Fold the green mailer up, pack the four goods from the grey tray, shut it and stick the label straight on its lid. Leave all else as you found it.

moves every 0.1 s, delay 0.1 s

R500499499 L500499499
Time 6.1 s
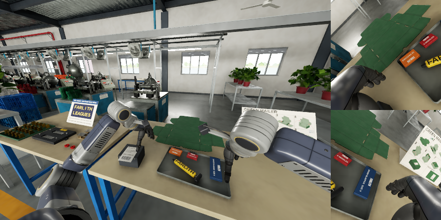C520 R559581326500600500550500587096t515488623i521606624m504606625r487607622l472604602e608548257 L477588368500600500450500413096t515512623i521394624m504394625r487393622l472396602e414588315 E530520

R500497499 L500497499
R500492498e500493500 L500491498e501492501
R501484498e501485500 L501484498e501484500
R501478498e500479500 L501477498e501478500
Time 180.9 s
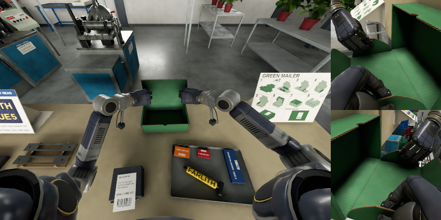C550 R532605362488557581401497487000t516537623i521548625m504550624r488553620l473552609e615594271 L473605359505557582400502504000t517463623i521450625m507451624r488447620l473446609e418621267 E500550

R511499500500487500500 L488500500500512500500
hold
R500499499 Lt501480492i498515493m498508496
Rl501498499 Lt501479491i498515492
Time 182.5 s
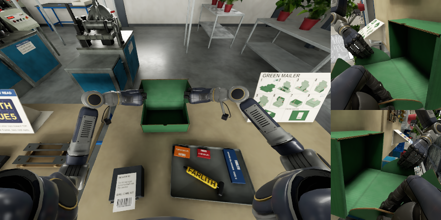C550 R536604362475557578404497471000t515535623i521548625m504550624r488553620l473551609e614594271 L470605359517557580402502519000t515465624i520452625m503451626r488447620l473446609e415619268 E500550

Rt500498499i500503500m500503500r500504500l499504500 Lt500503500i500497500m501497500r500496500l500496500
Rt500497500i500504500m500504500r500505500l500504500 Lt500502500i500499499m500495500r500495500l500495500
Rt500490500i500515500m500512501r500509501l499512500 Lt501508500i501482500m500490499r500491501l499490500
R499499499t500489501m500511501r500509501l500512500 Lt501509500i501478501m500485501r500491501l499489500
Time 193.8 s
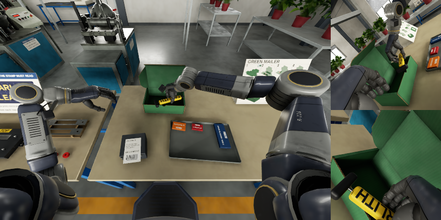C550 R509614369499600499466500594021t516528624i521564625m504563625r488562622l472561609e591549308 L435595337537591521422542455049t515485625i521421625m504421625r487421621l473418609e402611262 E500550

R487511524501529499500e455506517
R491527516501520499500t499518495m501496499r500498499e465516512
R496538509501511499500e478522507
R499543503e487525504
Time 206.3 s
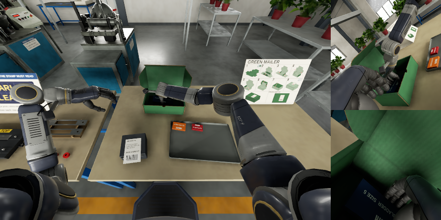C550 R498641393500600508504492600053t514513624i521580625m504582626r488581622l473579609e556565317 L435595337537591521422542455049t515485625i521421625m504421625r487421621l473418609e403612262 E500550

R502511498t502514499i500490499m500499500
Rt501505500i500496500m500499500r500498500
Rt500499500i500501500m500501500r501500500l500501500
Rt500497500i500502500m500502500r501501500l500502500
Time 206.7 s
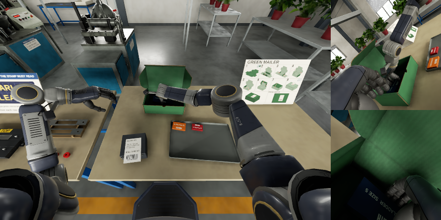C550 R498643393500600508504492600053t514513624i521580625m504582626r487582622l473579609e555567317 L435595337537591521422542454049t515485625i521421625m504421625r487421621l473418609e403612263 E500550

Rt500496500i500503500m500504500r500503500l500504500
Rt500495500i500504500m500505500r500504500l500505500
Rt500492501i500505500r500505500l500509500
Rt500491501
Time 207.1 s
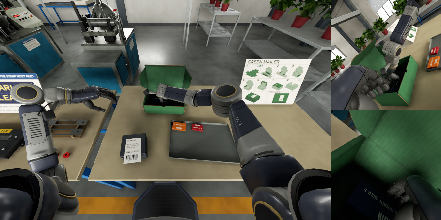C550 R498643393500600508505492600057t515512623i521584625m504585626r488585622l473583609e555567317 L435595337537591521422542455049t515485625i521421625m504421625r487421621l473418609e403612262 E500550

Rt500489501m500503500
Rt501488500l500501500
Rt501487500
R501505497t501486500m499503499
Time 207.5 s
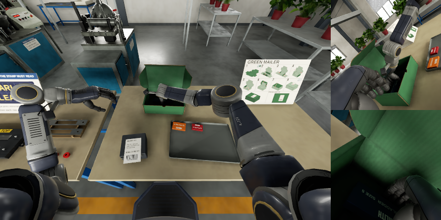C550 R498643393500600508505492600060t515512624i521587625m504586626r488588622l473590609e555567317 L435595337537591521422542455049t515485625i521421625m504421625r487421621l473418609e403612263 E500550

Rt501486500m499504499
Rt500486499
hold
Rt500488499
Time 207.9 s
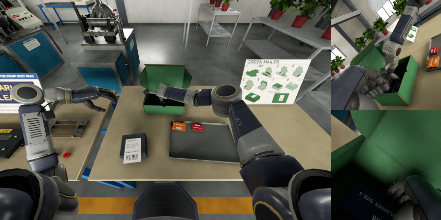C550 R498643393500600508505492600065t515507625i521587625m504587625r488588622l473590609e555567317 L435595337537591521422542455049t515485625i521421625m504421625r487421621l473418609e403612263 E500550

Rt500491499m500502500
Rt500502500i500498500m500499500
Rt500508500i500495500m500497500
Rt500510500i500495500
R501503498t501500500i500502500m500501500
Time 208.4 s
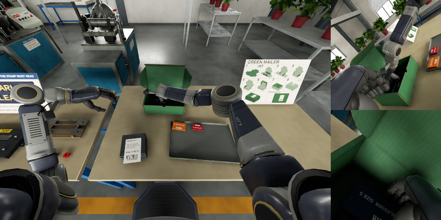C550 R498643393500600507505493600065t515506624i521585625m504587625r488588622l473590609e555567317 L435595337537591521422542455049t515485625i521421625m504421625r487421621l473418609e403612263 E500550

R502485500t500499500i500504500
R502463500t501498500
R501449500e508472502
R502447497t500502500i500498500m500498500r500497500l500498500e508470500
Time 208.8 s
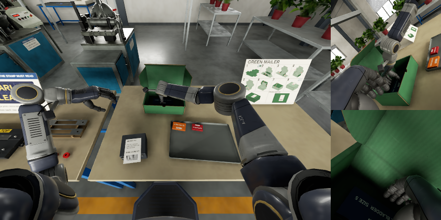C550 R498633392500600508505492600066t515506624i521587625m504588625r488588622l473590609e559559316 L435595337537591521422542454049t515485625i521421625m504421625r487421621l473418609e402612262 E500550

R506454487499501500500t500505500m500499500
R512464476497502500500t500511500i500495500m500497500
R518485462495503500500t500501500i500499500m500499500
R524503451494503501500t500497500e533489493
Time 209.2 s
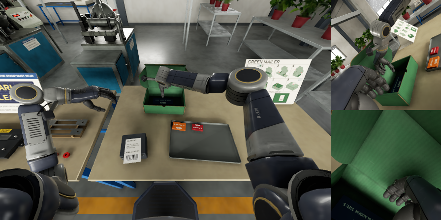C550 R501615386501600506507494600057t515513624i521584625m504586625r488586622l473588609e568549315 L435595337537591521422542455049t515485625i521421625m504421625r487421621l473418609e403612262 E500550

R526513445493504501500e534492491
R527514444492504501500e533496490
R526515444492504501500e529499490
R526514445493504501500e527499489
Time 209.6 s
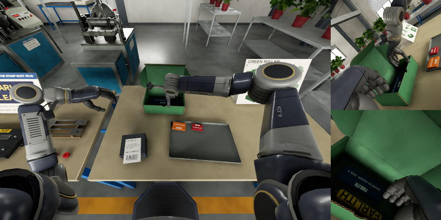C550 R512620362499600496512504599062t515508624i521585625m504586625r488586622l473588609e582546311 L435595337537591521422542455049t515485625i521421625m504421625r487421621l473418609e402612262 E500550

R526514445493504500500e527499488
R525514447492503500500e525500488
R516509465
R507504486498501500500
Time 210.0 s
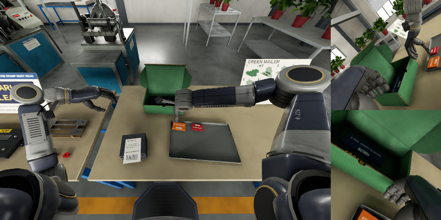C550 R521626342498599488517512598062t515508624i521585625m504586625r488586622l473588609e591546307 L435595337537591521422542455049t515485625i521421625m504421625r487421621l473418609e402612262 E500550

hold
R500500500499500500500
hold
hold
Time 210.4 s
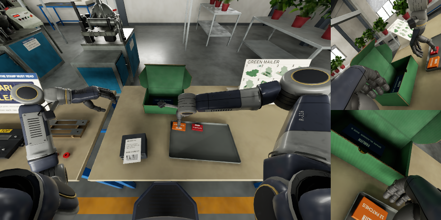C550 R523627339498599486517514597062t515508624i521585625m504586625r488586622l473588609e593546306 L435595337537591521422542454049t515485625i521421625m504421625r487421621l473418609e403612262 E500550

R501519494507500499500t500497500i500504500m500503500r500504500l500500501
R501535489513501498500t500493500i500508500m500507500r500507500l500503500
R499533489511500499500e490522508
R499522494l500504498e492514505
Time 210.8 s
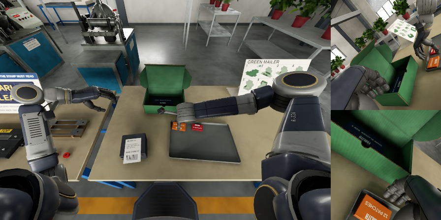C550 R523634337499600495518505598068t515506625i521589626m504589625r488589622l473590609e591551308 L435595337537591521422542455049t515485625i521421625m504421625r487421621l473418609e402612262 E500550

R500515497502500500500i500501500e496508503
R501511497e496507502
R500506495e499506501
R499503492
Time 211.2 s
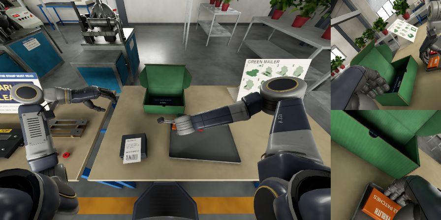C550 R522642336500600501518499598076t515501624i521592625m504593625r488592622l473590609e588556310 L435595337537591521422542455049t515485625i521421625m504421625r487421621l473418609e402612262 E500550

R499501491
R499498491i500498500m501497500
R500489497
R501480502m500499500
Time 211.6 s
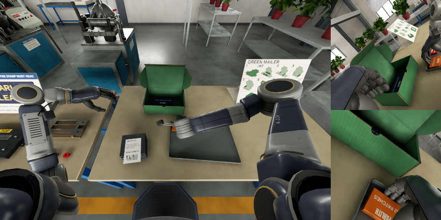C550 R522642333500600501518500598076t515501624i521593625m504593625r488592622l473590609e588557310 L435595337537591521422542454049t515485625i521421625m504421625r487421621l473418609e402612262 E500550

R502469506e507478495
R503464506m500501500e505473494
R501475503
hold
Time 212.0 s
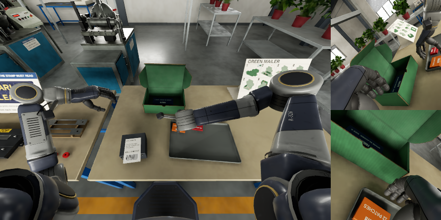C550 R522630335500600500518500598076t515501624i521592625m504592625r488592622l473590609e590548308 L435595337537591521422542454049t515485625i521421625m504421625r487421621l473418609e402611262 E500550

hold
R501500499
R501502500t500504500i500495500m500496500r500496500l499498501
R502515503t500505500i500494500m500495500
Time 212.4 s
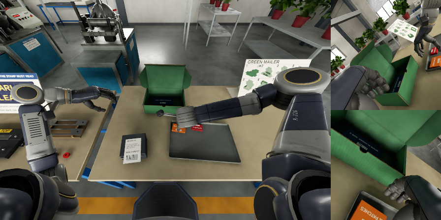C550 R522628335500600500518500598075t515502624i521591625m504592625r488592622l473590609e591547308 L435595337537591521422542454049t515485625i521421625m504421625r487421621l473418609e402612262 E500550

R502528505i500494500m500495500r500495500l499496500
R501530503t500505500i500495500m500495500r500495500e496520504
R500524500t500504500m500495500e494513504
R500518497t500502500m500499500
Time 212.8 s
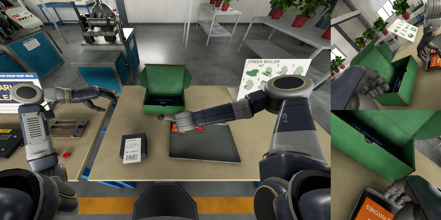C550 R523638337500600500518500598063t515507624i521585625m504586625r488586622l473585609e589553309 L435595337537591521422542454049t515485625i521421625m504421625r487421621l473418609e402611262 E500550

R500514495500501500500t500507500i500495500m500498500
R500508496t500502500i500498500m500499500
Rt500507500i500496500m500497500
R501501499t500499500i500502500m500499500
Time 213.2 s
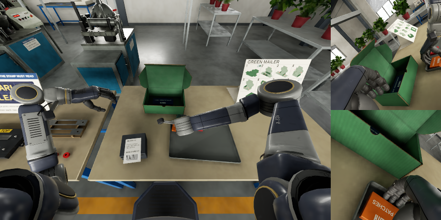C550 R522643336500600500519500598056t515511625i521581625m504584625r488585622l472586609e588557310 L435595337537591521422542455049t515485625i521421625m504421625r487421621l473418609e402612262 E500550

Rt500503500i500496500m500496500r499496500l500495500
Rt500510500i500495500m500489500r499488500l500489500
Rr500489500l500494500
Ri500495500m500495500r500495500l500495500
Rt500499500i500495500m500501500
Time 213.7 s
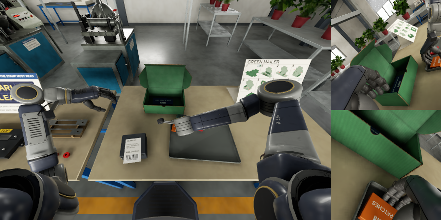C550 R522643336500600500519500598048t515514625i521577625m504576625r487575622l472577609e588557310 L435595337537591521422542455049t515485625i521421625m504421625r487421621l473418609e402612263 E500550

Rt500501499i501500500m500499500r500499500l500496500
Rt500508499i500497500m500497500
Rt501516498i500495499m500496499r500498499
Rt501520497i500493499m500495499r500497499
Rt501518497
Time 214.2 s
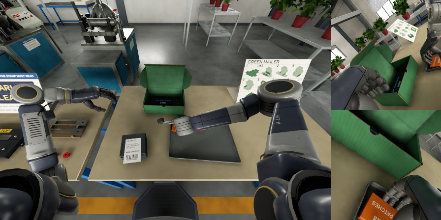C550 R522643336500600500519500598046t515514624i521576625m504576625r487575622l473573609e588557310 L435595337537591521422542455049t515485625i521421625m504421625r487421621l473418609e402612263 E500550

Rt501519497i500491499m500494499l500498500
Rm500493499
R501500498
R501496498
R501489499
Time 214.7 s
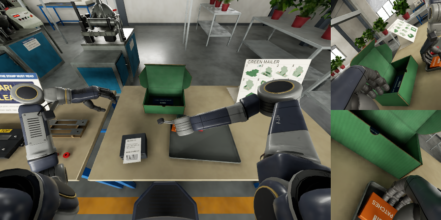C550 R523643336500600500519500598045t516516624i521576625m504575625r487574621l473572609e588557310 L435595337537591521422542455049t515485625i521421625m504421625r487421621l473418609e402612262 E500550

R501478500
R501472499e504479497
R500480499e502485498
hold
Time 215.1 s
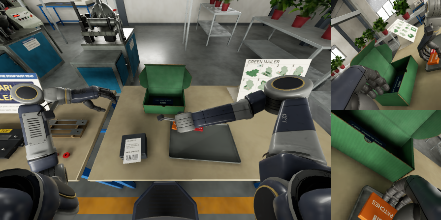C550 R523636336500600500519500598045t516516624i521576625m504575625r487574621l473571609e589552309 L435595337537591521422542455049t515485625i521421625m504421625r487421621l473418609e402612262 E500550

hold
Rt499518497i500491498r501497500
R500495499
R499473502
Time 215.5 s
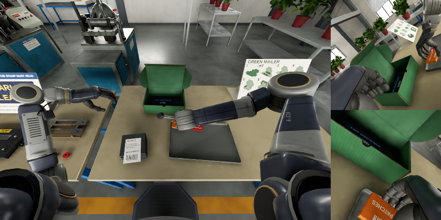C550 R522633336500600500519500598045t516516624i521575625m504575625r487574622l473571609e590550308 L435595337537591521422542455049t515485625i521421625m504421625r487421621l473418609e402612262 E500550

R495453509501499500500e502471494
R484460526501498500500e490477501
R473478543502497500500e477495510
R468490553502496500500e470504514
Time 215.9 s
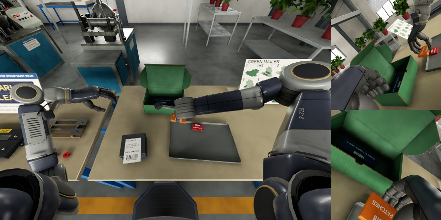C550 R519619342500600501517499598045t515515624i521575625m504575625r488574622l473571609e589543308 L435595337537591521422542455049t515485625i521421625m504421625r487421621l473418609e402612263 E500550

R468494555503496500500e467508514
R468494554503496500500e465510513
R468494553503496500500e462512512
R467494554504496500500e459514510
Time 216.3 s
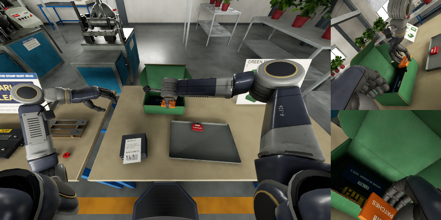C550 R505616365500600504512496599045t515515624i521575625m504575625r488574622l473571609e575545313 L435595337537591521422542454049t515485625i521421625m504421625r487421621l473418609e402612262 E500550

R469497552504496500500e456515508
R475511542503497500500
R483526529503498500500
R492537514
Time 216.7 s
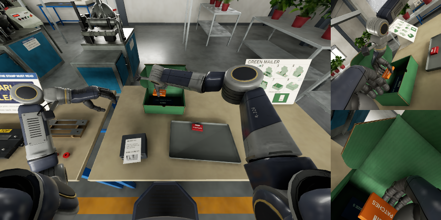C550 R492616387500600507506493600045t515515624i521575625m504575625r488574622l473571609e557552317 L435595337537591521422542455049t515485625i521421625m504421625r487421621l473418609e403612262 E500550

R499540504
R502537499e493520499
R502531499e492516499
R501523499e492512499
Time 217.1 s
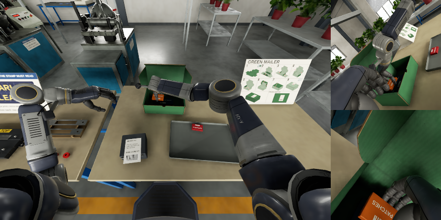C550 R489632391500600508505492600045t515515624i521575625m504575625r488574622l473571609e551562317 L435595337537591521422542454049t515485625i521421625m504421625r487421621l473418609e403612262 E500550

R501516499e494510499
R501508498
Rt500514498i500493499m500495498
Rt500505500i500498500m500498500r500499500
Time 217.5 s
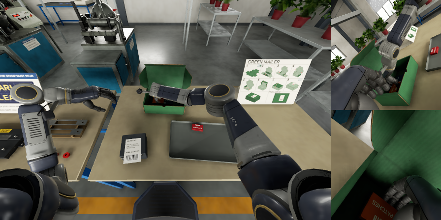C550 R489640391500600509505491599044t515516624i521575625m504575625r488574622l473571609e549566316 L435595337537591521422542455049t515485625i521421625m504421625r487421621l473418609e403612262 E500550

R501501499t500499500i500501500m500501500r500501500l500501500
Rt500498500i500502500m500502500r500502500l500503500
Rt500497500i500503500m500503500r500504500l500504500
Rt500496500i500504500m500504500r500505500l500505500
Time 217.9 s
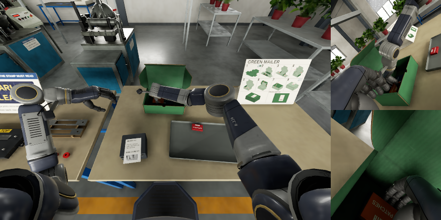C550 R489640391500600508505492599049t515513624i521578625m504577625r488576622l473573609e549566316 L435595337537591521422542455049t515485625i521421625m504421625r487421621l473418609e403612262 E500550

Rt500495500i500506500m500507500r500508500l500512500
Rt500497500
Rt500499500
Rl500502500
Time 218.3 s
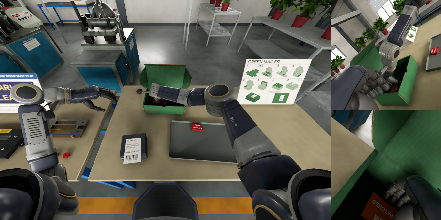C550 R489640391500600509505491599059t515509625i521583625m504583626r488583622l473584609e549566316 L435595337537591521422542455049t515485625i521421625m504421625r487421621l473418609e403612262 E500550

hold
Rt500501500
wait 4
R501495499
R501476499
R501455499
R502445498500499500500e510471501 Le500500500
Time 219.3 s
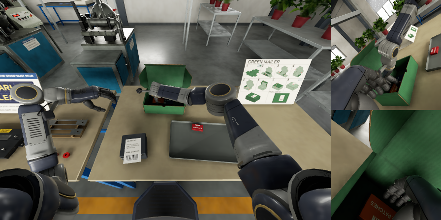C550 R489636391500600509505491599059t515510625i521584625m504584625r488584622l473586609e550564316 L435595337537591521422542454049t515485625i521421625m504421625r487421621l473418609e403612262 E500550

R506448494499497500500t500496500i500504500m500504500r500504500l500504500e515470500
R521464481498487498500t500488500i500512500m500512500r500512500l500510497e539476498
R535484467497477497500e564484492
R546499459496471497500l500506498e573491485
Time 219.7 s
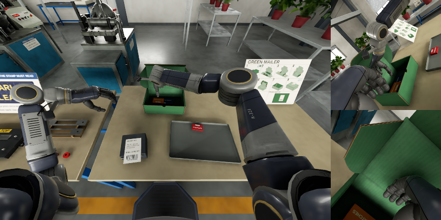C550 R493616388501600508497492600068t515506625i521589625m504589626r488589622l473591608e561551317 L435595337537591521422542455049t515485625i521421625m504421625r487421621l473418609e403612262 E500550

R549507456495469497500e571497478
R548510455495468497500e566503472
R546511455495467497500e559507468
R546511454494467497500e553512465
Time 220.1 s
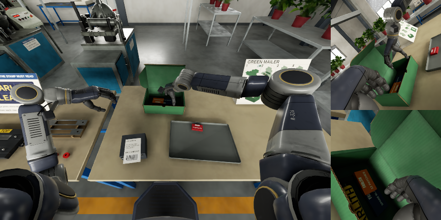C550 R513618370504600503454499589083t515498624i521596625m504596625r488596622l473596606e591549308 L435595337537591521422542455049t515485625i521421625m504421625r487421621l473418609e402612262 E500550

R547511454494468497500e548518462
R548511455495468497500e541521461 Le500500501
R547512455495467497500e534522462
R547511455495467497500e527520464
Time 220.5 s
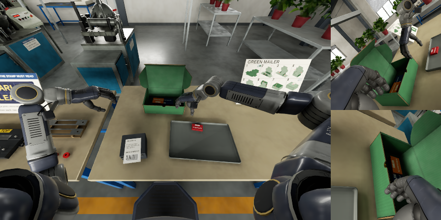C550 R536623348510600499415509552083t515498624i521596625m504596625r488596622l473596606e616557287 L435595337537591521422542455049t515485625i521421625m504421625r487421621l473418609e402612262 E500550

R543510458495470497500e522517466
R527506474497481499500e510510482
R509502490498493500500e502502496
Re498502503
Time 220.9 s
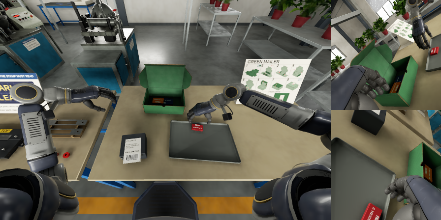C550 R550626335513599499403513519083t515498624i521596625m504596625r488596622l473596607e621561278 L435595337537591521422542455049t515485625i521421625m504421625r487421621l473418609e402612263 E500550

R499500500
hold
R501503499500500501500
R501516499501499505500
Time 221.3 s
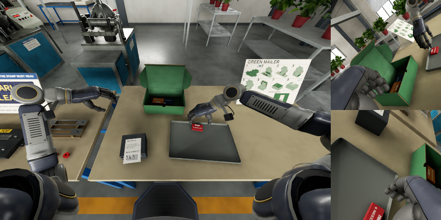C550 R550626334513599497403513518083t515498624i521596625m504596625r488596622l473596607e622562278 L435595337537591521422542454049t515485625i521421625m504421625r487421621l473418609e402612262 E500550

R502530500502499508500
R502533500502500508500e501531488
R502528499502500507500e499525491
R501521499
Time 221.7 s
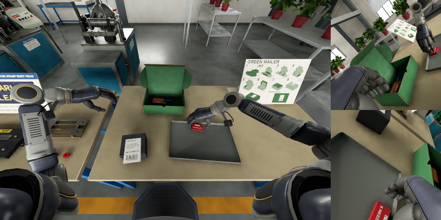C550 R550637335504600499402504518083t515498624i521596625m504596625r488596622l473596607e622572274 L435595337537591521422542455049t515485625i521421625m504421625r487421621l473418609e402612262 E500550

R500516499
R499508499
R500502499500500500500
hold
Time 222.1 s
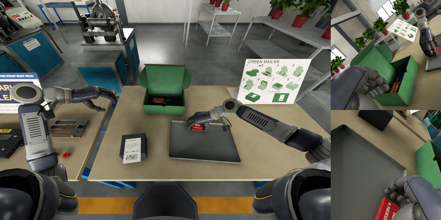C550 R550643335500600500402500517083t515498624i521596625m504595625r488596622l473596607e621577272 L435595337537591521422542455049t515485625i521421625m504421625r487421621l473418609e402612263 E500550

Rt500504500i500495500m500495500r500497500l500496502
Rt500512500i500487500m500488500r500489500l500489503
Ri500487500m500487500l500489502
Rt500511500i500494500m500488500r500489500
